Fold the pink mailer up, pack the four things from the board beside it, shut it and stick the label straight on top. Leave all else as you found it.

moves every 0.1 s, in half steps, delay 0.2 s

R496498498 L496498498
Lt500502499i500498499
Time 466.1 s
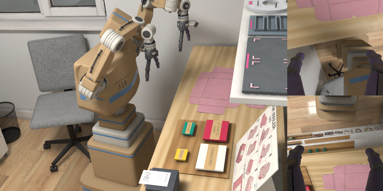C532 R487745700500600500542500591126t500426646i500574647e443678663 L536731751500600500457500410126t500575646i500426647e491672784

Lt500510494i500490495
Lt500519488i500480489
L497498501t500523483i500476484
Lt500518485i500481486
Lt500509491
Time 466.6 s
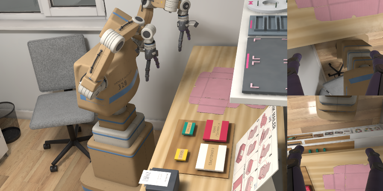C532 R487745700500600500542500591126t500426646i500574647e443678663 L536732751500600500457500410126t500584640i500417642e491672784

Lt500503497
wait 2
Rt500498499i500503499
Rt500490494i500510495
Rt500481488i500520489
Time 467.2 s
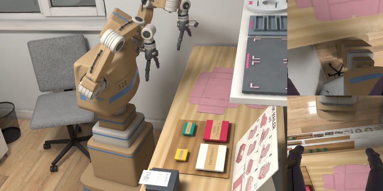C532 R487745700500600500542500591126t500426646i500574647e443678663 L536732751500600500457500410126t500602626i500400630e491672784

Rt500477483i500524484
Rt500482486i500520486
Rt500491491
hold
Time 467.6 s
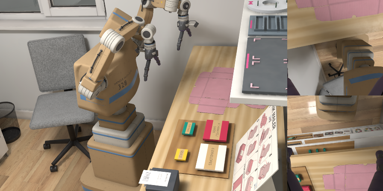C532 R487745700500600500542500591126t500404632i500595635e443678663 L536732751500600500457500410126t500602626i500400630e491672784

hold
hold
R497494501 L496494498
R497484501e508494502 L496484500e497488496
R496472500e512484499 L496470500e496474498
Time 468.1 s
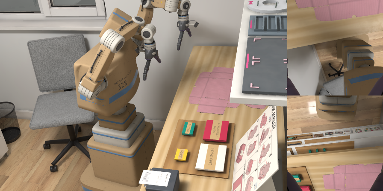C532 R487745700500600500542500591126t500399627i500602629e443678663 L536732751500600500457500410126t500602626i500400630e491672784

R496462500e512472499 L496458500e501464498
R496452498e506462505 L496450498e501458489
R498442499e498456513 L496440500499500497500e497456488
R498440499e493452514 L496438500e495454493
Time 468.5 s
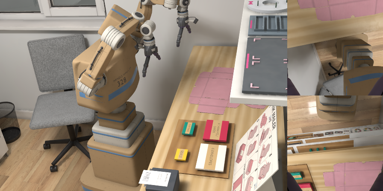C532 R487739700500600500542500591126t500399627i500602629e445675663 L536725751500600500457500409126t500602626i500400630e490668784

R496448500e496456509 L496450500e500458496
R496450498e497454507 L498452499e503456495
R498452499e498456504 L498450499e500456496
R498450499e497454505 L494444499e496454500
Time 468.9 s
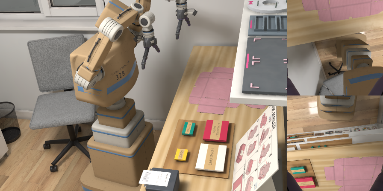C532 R487728700500600500542500591126t500399627i500602629e443665666 L535714751501600499457500410126t500602626i500400630e489658783

R496452500e498456504 L491442500501500498500e493452501
R496450498e498456504 L492442503501500498500e493452501
R496450498e498456504 L492440503e492452503
R498452499e501456503 L493444501500500500500e495454502
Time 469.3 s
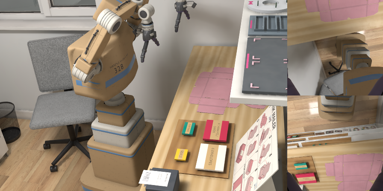C532 R487718700500600500542500591126t500399627i500602629e443655667 L535703751502600499457500410126t500602626i500400630e488648783

R498452499e501456503 L493442501500500500500e495452502
R498452499e499456502 L493444501500500500500e496452500
R496454498e500456500 L493446501501500498500e496454500
R496462498e505460494 L495456502e498456504
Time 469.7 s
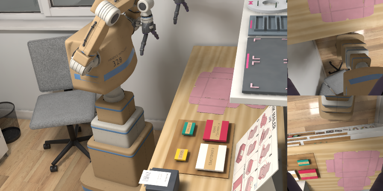C532 R487708700500600500543500590126t500399627i500602629e442645667 L534692752504600498457500410126t500602626i500400630e486637784

R496474498e506470492 L496468500e504466506
R498486499 L496482498
hold
hold
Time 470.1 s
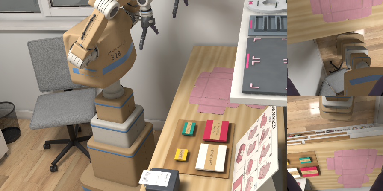C532 R487701700500600500542500591126t500399627i500602629e443637666 L534684752504600498457500410126t500602626i500400630e486628785

L496496500498500499500
hold
hold
B498505505
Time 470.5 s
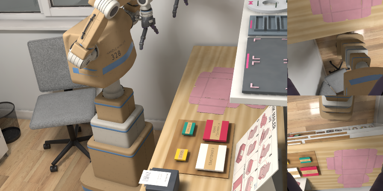C532 R487701700500600500542500591126t500399627i500602629e443636667 L534684752504600498457500410126t500602626i500400630e486627786

B494516517
B489529531
B485537540
B484540544
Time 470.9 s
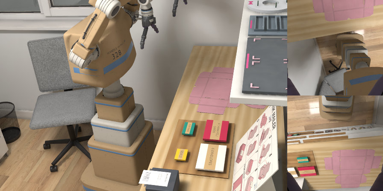C532 R488701702500600501541500591126t500399627i500602629e444636670 L533684756504600499459500409126t500602626i500400630e485627790

B486535538
B491524526
hold
hold
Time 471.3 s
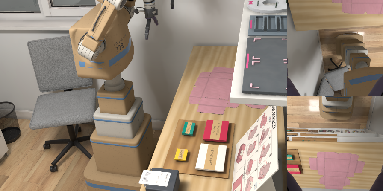C532 R491701729500600499530501595126t500399627i500602629e452636689 L530684788505600498470499405126t500602626i500400630e478627813

hold
hold
hold
hold
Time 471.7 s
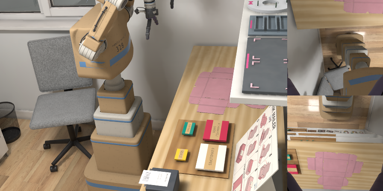C532 R492701730500600500528500596126t500399627i500602629e453636691 L530684790505600499472500404126t500602626i500400630e477627816

hold
hold
R527510467496512480500t500507507i500492505e500496469 L528516484492462489500t500493506i500508505e526512537
R557522441491524463500t500512510i500486508e493492446 L558534472481424480500t500488510i500513508e546522567
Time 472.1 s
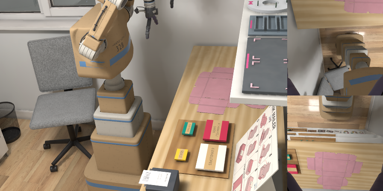C532 R492701732500600500528500596126t500399627i500602629e453636692 L530684791505600498472500404126t500602626i500400630e477627817

R574530429493530459500t500512510i500488507e491492445 L576544463472406475500t500489509i500513508e560534569
R578530427498532463500t500513510i500489507e501502452 L577544460467404477500t500487510i500511508e564540551
R576532426500532467500t500511508i500487509e516514454 L575546461462404482500t500488508i500512508e564546538
R573534427502532468500t500512508i500488508e524522454 L575548461459406484500t500488508i500512508e561548525
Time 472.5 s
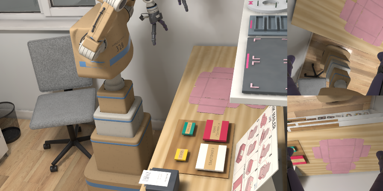C532 R505706721521598494543496590126t500411637i500590636e452635684 L542691786520598492521488403126t500590636i500412638e484631826

R573538427504532469500t500512505i500487507e528528456 L575552461454406489500t500489506i500513506e560550518
R572538428505532471500t500504501i500496502e529530458 L571552463452410493500t500491503i500506503
R572540430507530472500t500506502i500487505e530534461 L570554465451412496500i500506501
R572542428509530471500t500498499i500496501 L570556465446412496500t500499500i500509503
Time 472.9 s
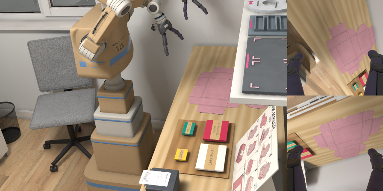C532 R521714706539591489560483578126t500426646i500576645e456639675 L559702778537592484573461444126t500576645i500426646e497640832

R569542431511530472500t500500501i500496500 L568556466445414500500t500504499i500502500
R568544433511530472500t500501500i500500499 L568558466442416501500t500499501i500501500
R567544435511528472500t500508503i500487503 L567558468438420503500t500490503i500511502
R564546436513526473500t500502500i500501500 L564558469436422504500t500497500i500499499
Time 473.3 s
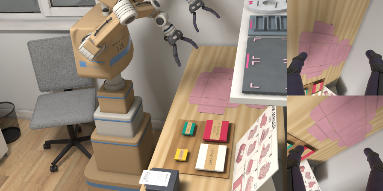C532 R537723692553584486571466562126t500426646i500570647e462646667 L574714771550584478587452513126t500574646i500431648e507651832

R564546436515526474500 L564560469434422508500
R561546438515526474500 L561558470434426508500i500493498
R561548438516526472500t500499499 L560560472431428509500
R560548440518524473500 L558560472429430510500
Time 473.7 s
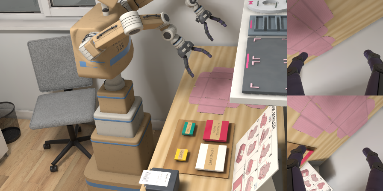C532 R551732679564575482573448544123t500429647i500569647e468657660 L588726765560575473563475573122t500570646i500432647e516665830

R559550442519522474500 L558562472425432513500
R559550442519522474500 L559562471422434514500
R556548445519522474500 L558560472422438514500
R556550445519522474500 L555560473420440514500e507590468
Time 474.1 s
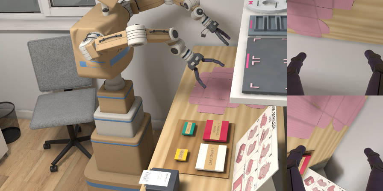C532 R565743668573566480569431524125t500429646i500570647e472670653 L601739759569566470520523595124t500571646i500430647e522681826

R553550446521520475500 L554560475417442515500e500588458
R552550447521518475500 L552558476419446516500
R551550449522518473500 L551558478415448519500
R549550455521516475500 L548558479418452518500
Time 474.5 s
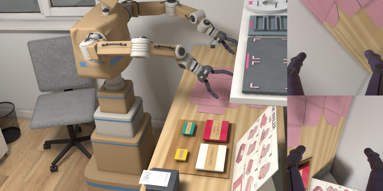C532 R577753657580556477558419503125t500429646i500571647e475685651 L614751754576556466478571567124t500571646i500430647e523699820

R531530468516510481500 L530538488444466511500
L506516496477486502500
hold
R496496503
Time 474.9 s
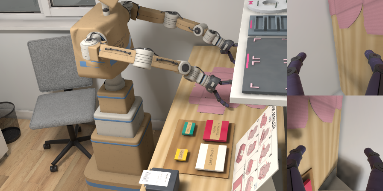C532 R586762649585548476546412487125t500429646i500571647e477700653 L623761750580548465457588520124t500571646i500430647e520713807

hold
hold
hold
hold
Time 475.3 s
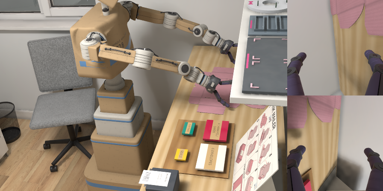C532 R586762649585547476545412487125t500429646i500571647e477701653 L623762750581547464457588519124t500571646i500430647e520714806

R495494502
R494494504
R492492503
hold
hold
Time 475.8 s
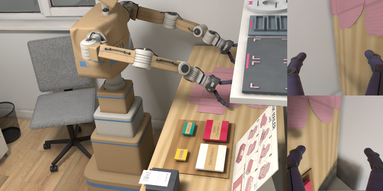C532 R586761649585547476545412487125t500429646i500571647e477701653 L623762750581547464457588519124t500571646i500430647e520714806

hold
R496520503 L490516506
R495540506498500499500 L487536509
R495544506 L487542509
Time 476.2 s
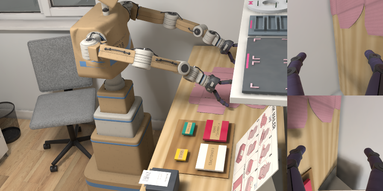C532 R585761649585547476545412487125t500429646i500571647e476700652 L623762750581547464457588519124t500571646i500430647e520714806

R493528505 L488528507
R484516506 L480512508
R471506510 L467502513500498500500
R447502517500498500500t500495499 L443500521499498502500t500503500e509508587
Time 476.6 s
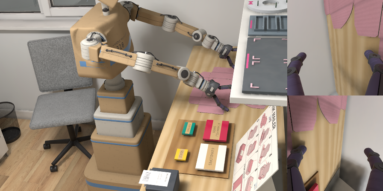C532 R585769650585547476545411488122t500432647i500571647e477706655 L621770751581547464457588519123t500570646i500430647e518719805

R426500524500496500500t500492498 L420500528499496502500e502510601
R413500529t500491497 L402500533t500505499e493510601
R407500531501496503500t500490497 L395500534500496500500e486510589
R406502530501494503500t500490497 L394500535t500507498e482508578
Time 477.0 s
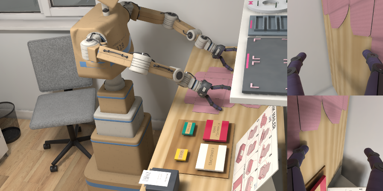C532 R574769654586546477544411488120t500434648i500571647e473703646 L609770755582547466457588518121t500567648i500430647e519721822

R401502530t500490496e457506450 L391502536499496502500t500506498e479508570
R406502528500496500500t500489496e457516455 L395502534t500507497e480504559
R419504525500496500500t500489496 L401502530502496501500t500507497
R434504521t500489496 L418502527502496501500t500508497
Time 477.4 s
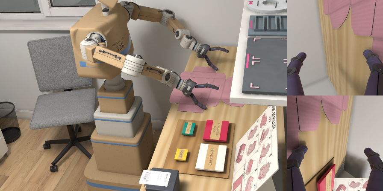C532 R555769660586546479545411489122t500432647i500571647e466700636 L588769762582547468456588516122t500568647i500430647e515722840

R444504519501496503500t500488496e476510480 L433502523t500508497
R455504514e477518482 L448504519
R463504511t500487495e484514488 L458502513500498500500t500509497
R474504507e492506494 L473502509
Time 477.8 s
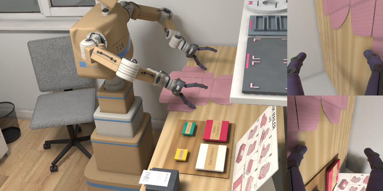C532 R543769664586547482546412490123t500431647i500571647e460701630 L572769767583547470456588516123t500569647i500430647e512722848

Rt500486495e498504499 L487502505
Rt500486495 Lt500510497
Rt500486494 Lt500510496
Rt500490496i500498500 Lt500506497i500502500
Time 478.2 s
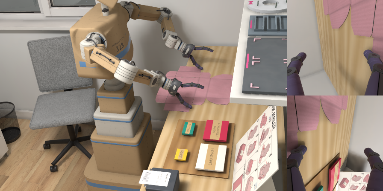C532 R539769664587547482546412490123t500431647i500571647e458703629 L568769768583547470456588515123t500569647i500430647e511722850

R506498496500498500500t500507499i500488500 L497490501t500491499i500512500
R524490487t500510500 L499472497t500489500
R537486483501492498500t500511500i500489500 L475472479479498512500t500488501i500511500
R535486483504482497500t500508500i500490500e482500487 L433494454449494531500t500492500i500511500e482532505
R528490489506474496500t500505500i500496500e474504481 L405512439429492541500i500511500e478544500
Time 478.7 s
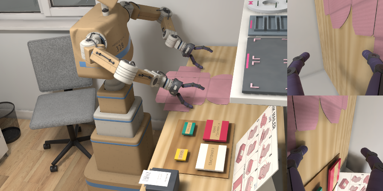C532 R542769664587547483546412491108t500436646i500561647e457703628 L569767768583547470456588516107t500563646i500439647e511722850

R520496492507470495500t500505500i500496500e475512483 L399516433425492544500t500496500i500511500
R518500495507468495500t500501500i500499500e474518485 L395520432423492545500t500494500i500504500
R515502496509470495500t500502501i500487500 L398520431423492545500t500492500i500505500
R512502497509470495500t500502500i500498500 L399520433424490543500t500491500
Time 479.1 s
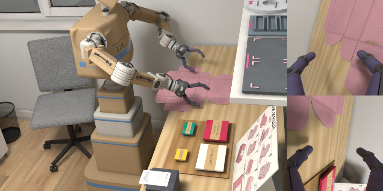C532 R548767662589546495546411494093t500445646i500554647e453703625 L555768758574550456438577483088t500555646i500450647e507730851

R512502499507470495500t500504500i500495500 L400520436424490543500t500501500i500506500e441582469
R512504499507470495500t500502499i500504499 L409528436433492537500t500503500i500501500e440576460
R512504499509470495500 L426538437448494528500t500499500i500501500e446566451
R513504500509470495500i500503500 L447544445467496517500t500495500e455550451
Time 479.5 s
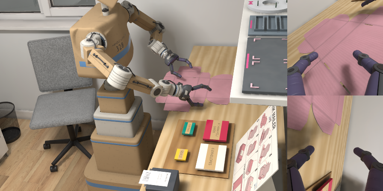C532 R552768661589542520543410499083t500448646i500548647e450706623 L531773741562540432422526444073t500546646i500457647e496746846

R513502500507470495500 L471542459t500499500i500501500e474530458
R513502500507470495500 L487532472507506486500t500492500i500513499
R513502500506472496500 L494522481525512467500t500498500i500503500
R523506518505480498500 L495512491524512469500i500497500
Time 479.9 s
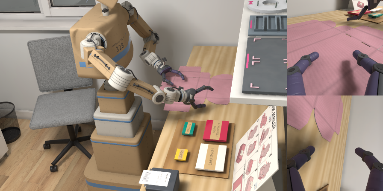C532 R555769661584537540540408503085t500449646i500551647e451709625 L520781729559530425422500438071t500545646i500457647e487756836

R536510540
R544508557 Lt500503500
R543504563
R538500563
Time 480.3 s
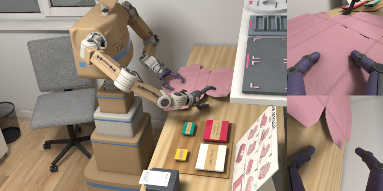C532 R560771664577534553538407505085t500449646i500551647e457715631 L520784726559529425420521444066t500542646i500459647e487757833

R537500565 Lt500502500
R525496550498498499500 L499500502495498506500
R510490525495496496500 L498500504487494518500
R498484508494492495500 L498500504482490523500
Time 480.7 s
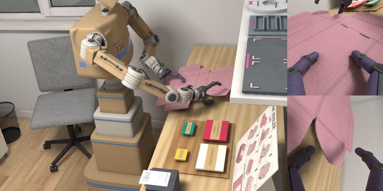C532 R569773677577534553538408505085t500449646i500551647e465718640 L520784726559529425420521444069t500543646i500457647e487757833

R494482504494490495500 L499500502483490521500
R491476509488486492500 L499504502489494514500
R488470516484480488500e509476500 L498508504t500499500
R476456526477466482500e512462499
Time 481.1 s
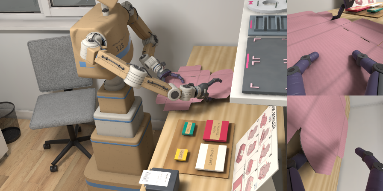C532 R570771681576534556535407510085t500449646i500551647e466717642 L520785726560529425421503439071t500544646i500457647e485758834

R465446536472454475500t500501501e507454495
R445446545466446466500t500502501e497456483
R426456551462440459500e486462473 Li500499500
R410468552461434452500e484466474
